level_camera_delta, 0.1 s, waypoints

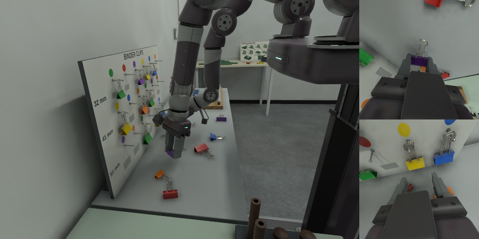R -57 365 865, -81 57 16, 21 2 98, 65. L -42 373 600, -18 98 -9, 60 4 -80, 41. Base. Camera 425, -2 39 92, 100 5 0

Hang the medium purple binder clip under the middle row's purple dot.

R575501532478540464502 L503462557539453502490 B500500500
